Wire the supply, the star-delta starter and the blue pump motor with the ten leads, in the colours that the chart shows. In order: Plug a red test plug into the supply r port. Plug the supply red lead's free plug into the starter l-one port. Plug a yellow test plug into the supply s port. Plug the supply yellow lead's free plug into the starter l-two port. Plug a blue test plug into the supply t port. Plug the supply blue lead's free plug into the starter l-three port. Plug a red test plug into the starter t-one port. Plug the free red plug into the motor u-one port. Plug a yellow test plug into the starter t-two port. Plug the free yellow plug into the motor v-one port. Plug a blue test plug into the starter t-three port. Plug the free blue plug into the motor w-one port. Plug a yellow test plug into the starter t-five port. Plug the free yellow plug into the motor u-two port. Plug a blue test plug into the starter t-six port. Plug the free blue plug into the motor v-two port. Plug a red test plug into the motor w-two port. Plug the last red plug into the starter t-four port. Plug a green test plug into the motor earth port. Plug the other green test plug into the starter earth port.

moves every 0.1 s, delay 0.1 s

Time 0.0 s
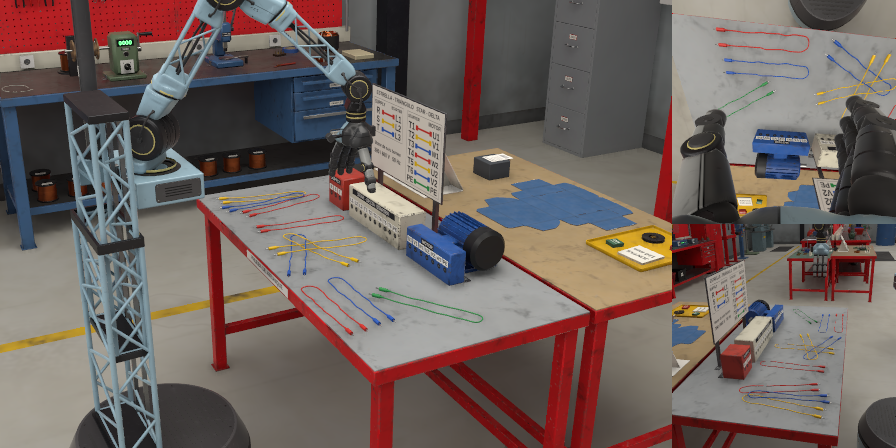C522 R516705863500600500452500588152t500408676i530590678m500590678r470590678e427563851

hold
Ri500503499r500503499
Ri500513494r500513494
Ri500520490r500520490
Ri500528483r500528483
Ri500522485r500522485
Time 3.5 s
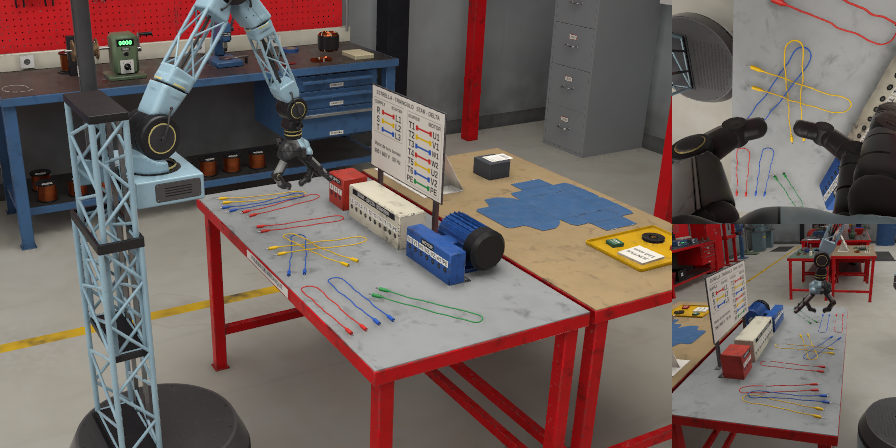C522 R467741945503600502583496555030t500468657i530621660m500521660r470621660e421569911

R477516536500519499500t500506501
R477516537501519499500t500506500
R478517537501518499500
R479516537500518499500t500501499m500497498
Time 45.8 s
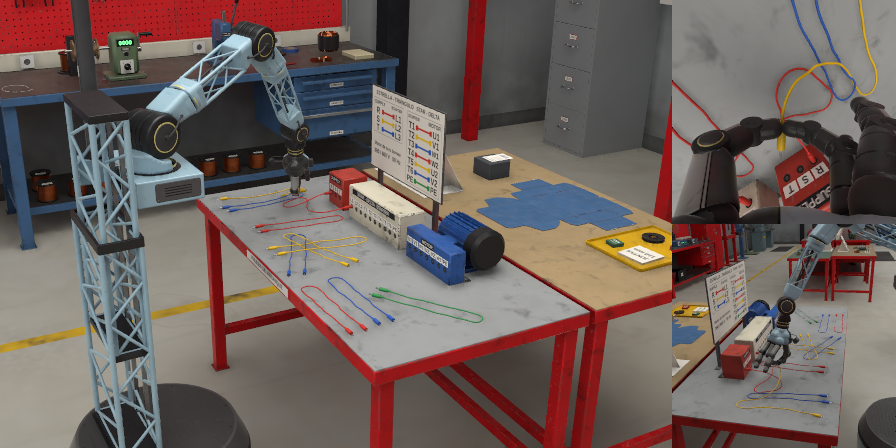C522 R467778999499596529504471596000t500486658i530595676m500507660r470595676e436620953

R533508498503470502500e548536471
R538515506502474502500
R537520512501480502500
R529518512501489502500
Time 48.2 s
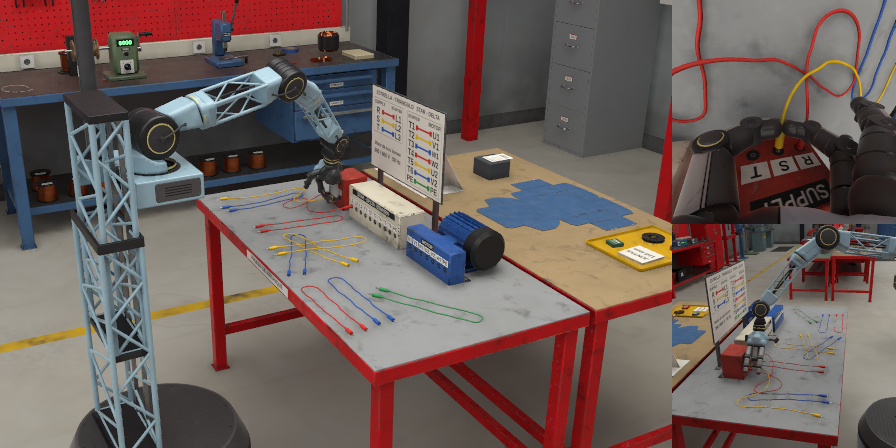C522 R493787999488594533448466578000t500486658i530595676m500507660r470595676e460648942

R502498501
R502498501
R502498501501500499500
hold
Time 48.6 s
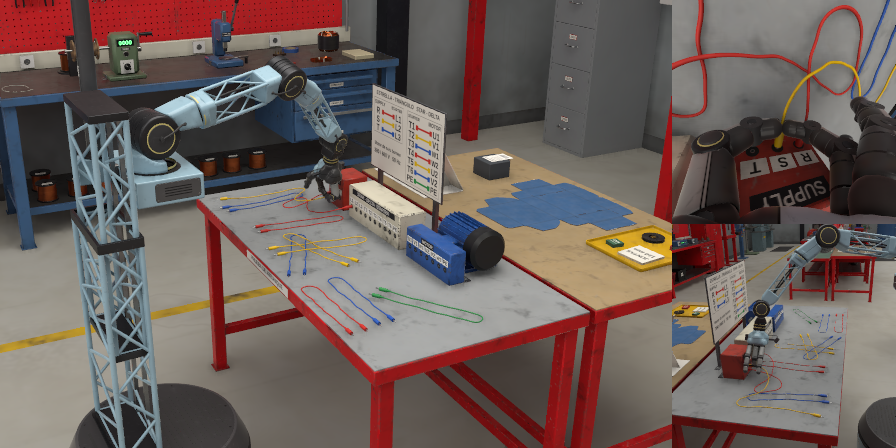C522 R493787999489594533447466578000t500486658i530595676m500507660r470595676e460647942

hold
hold
R504498501
R505498502
R507498503
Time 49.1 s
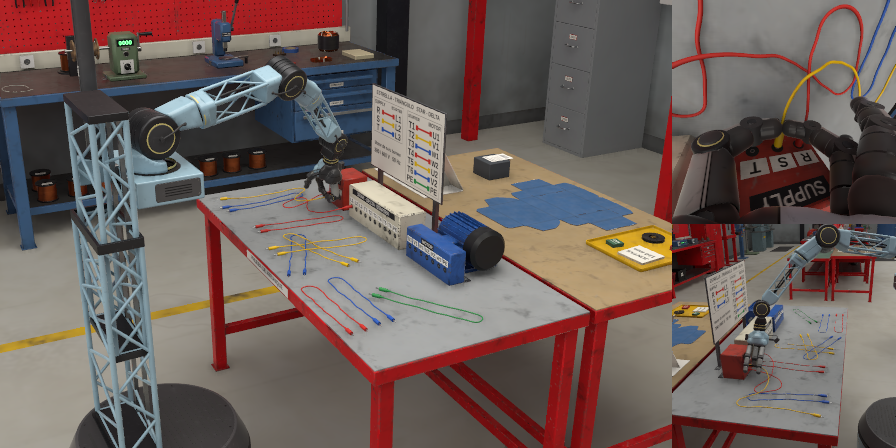C522 R493787999489593534447466578000t500486658i530595676m500507660r470595676e460647942

R508498504
R509497504
R509497503
R505498502
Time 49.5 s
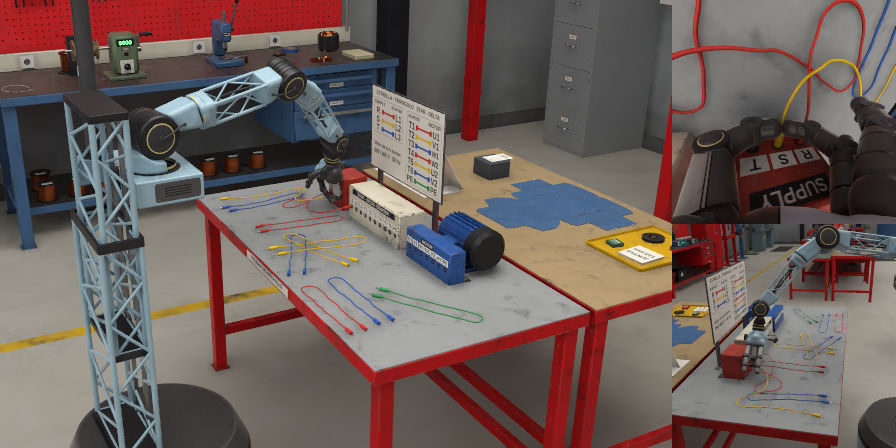C522 R495787999489593534447466578000t500486659i530595676m500507660r470595676e460648942

R503498501
R502498500
R502498500
R502498500
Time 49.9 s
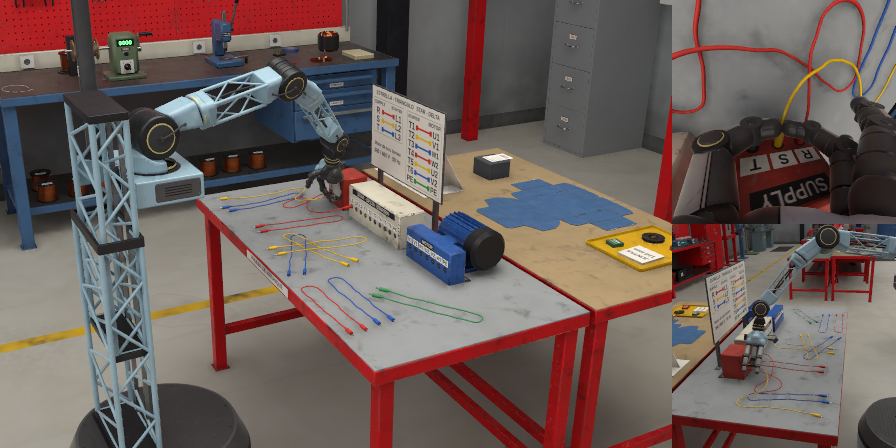C522 R495787999489593534447466578000t500486659i530595676m500507660r470595676e460648942

hold
hold
R500500500500500500500
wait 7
Rt500509495m500486492
Rt500506496i500505498m500491494r500506497
Rt500499498i500518490m500502497r500518490
Rt500493499i500522487m500511499r500520488
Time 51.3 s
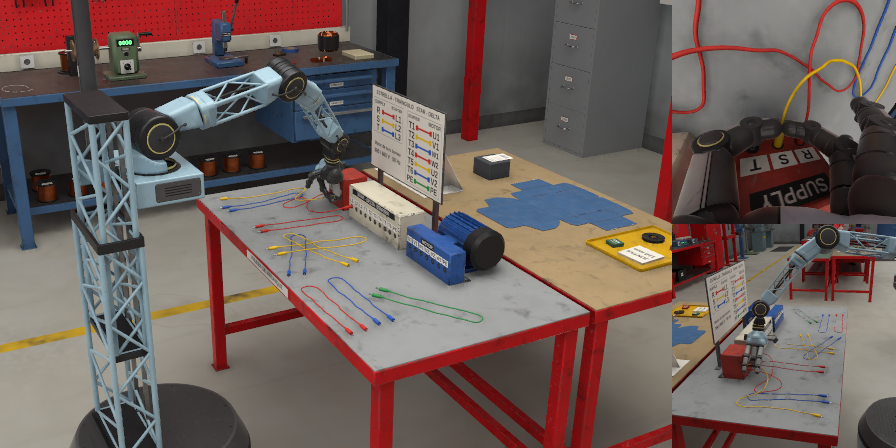C522 R495787999489593534447466578000t500486659i530596676m500507660r470596676e460648942

Rt500492500i500524484m500514501r500516490
Rt500491500m500512502r500514490
Rt500495500m500506501r500510492
Rt500498500m500501500r500507494
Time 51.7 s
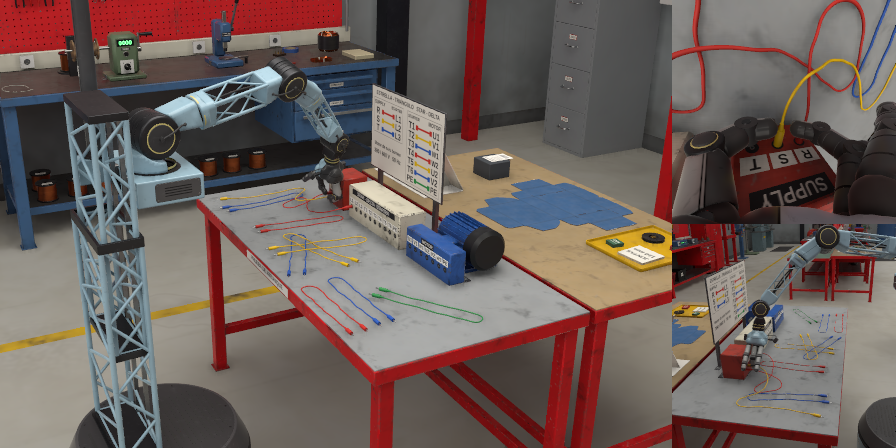C522 R495787999489593534447466578017t500479658i530622659m500519660r470617663e460648942

hold
R500493497
R499483494500498500500t500501500r500501499
R488478495499489499500
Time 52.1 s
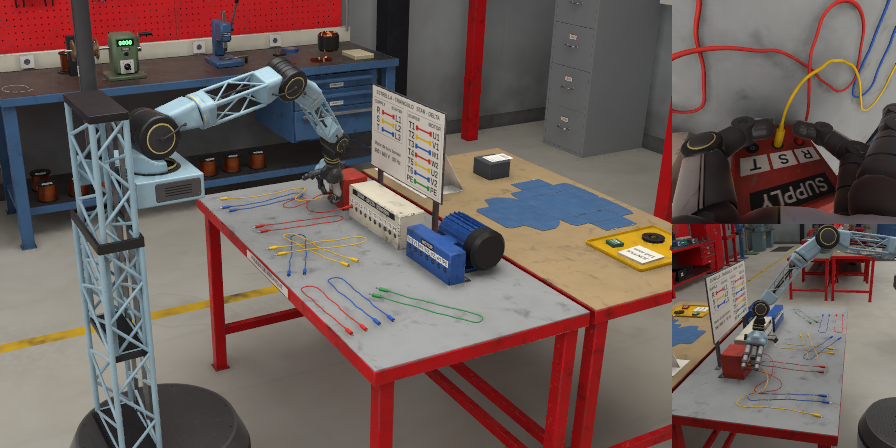C522 R495786999489593534447466578021t500477658i530624657m500521660r470624657e460647942

R473479499497477499500
R459488507496467498500
R452494513496461497500
R448499514496459497500
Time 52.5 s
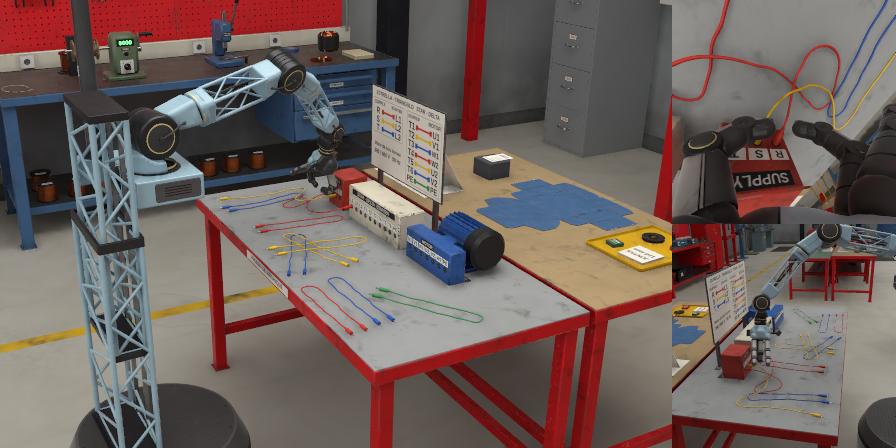C522 R484778999482595527425469559020t500477658i530624657m500520660r470624657e459642941

R446499515496458497500
R446500515496458496500
R446500514497459495500
R446499514498459495500
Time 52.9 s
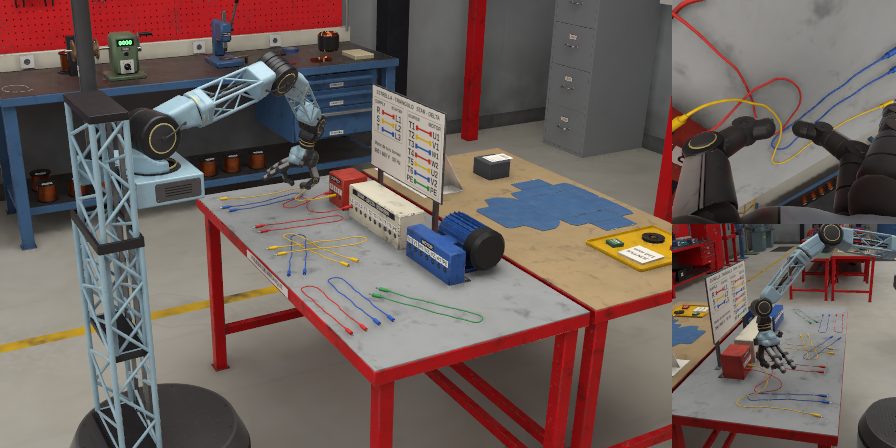C522 R462777999476597509403476505020t500477658i530624657m500520660r470624657e451645951

R446498514499459495500
R445499514500458495500
R445499514501458495500
R445499514502459495500
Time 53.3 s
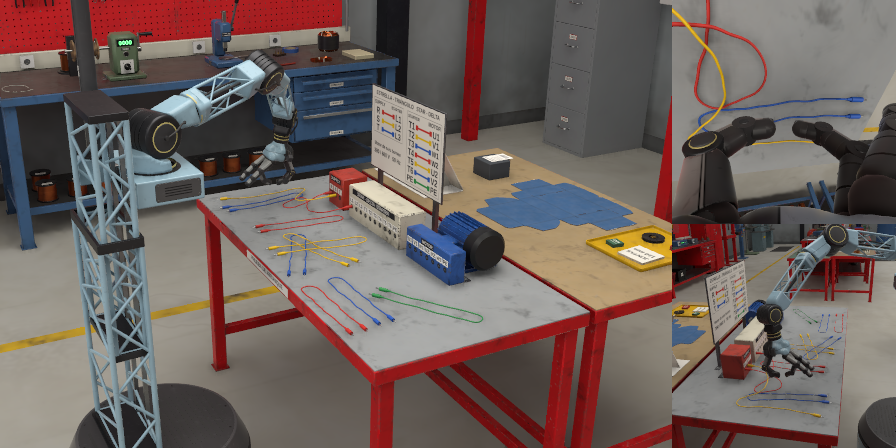C522 R439777999483598495417483447020t500477658i530624657m500520660r470624657e439646962

R446498513502460496500
R446500512503459496500
R447501512504459496500
R448503511504461497500
